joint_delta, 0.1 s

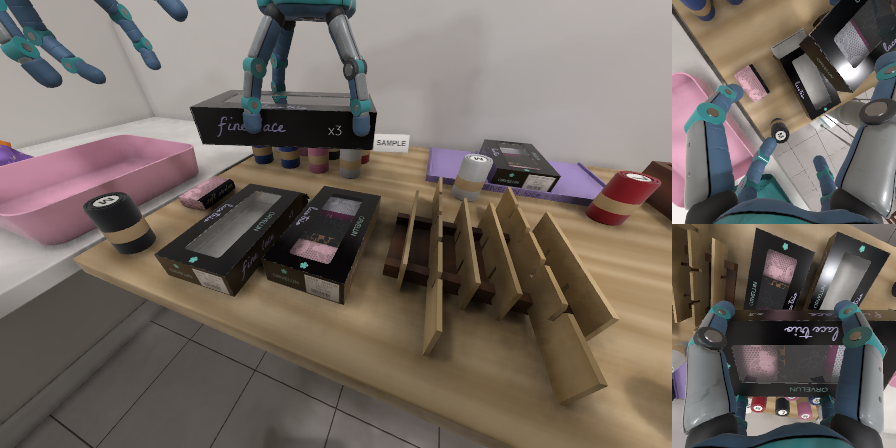R joints 107 20 -88 81 106 -78 34, 434 37 161, 2 1 -100, 71 70 2, 126, tips 0 -71 123, 72 0 122, 0 72 122, -72 0 122. L joints 88 76 -75 111 -70 75 -38, 433 246 203, 3 -26 -97, -2 -97 26, 106, tips 0 98 105, 63 0 123, 0 -21 123, -63 0 123. Torso joints 410. Base. Camera 160 1 215, 79 3 -62, 4 -100 0

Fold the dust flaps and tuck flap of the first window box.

R501503500507499501504489t500520505i479497505m499476505r523493505 L503499500505497500507501t500500500i500500500m500500500r500500500 B509499546
